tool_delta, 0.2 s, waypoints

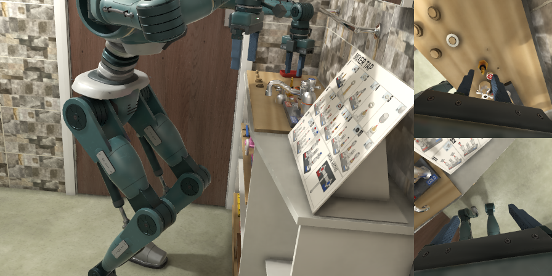R 111 235 1096, 0 100 0, -42 0 -91, 110. L 338 356 1530, 0 100 0, 68 0 -74, 40. Base. Camera 1204, 3 38 92, 100 -7 0

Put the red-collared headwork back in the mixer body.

R500500500 L499500515500500500500 B500500500
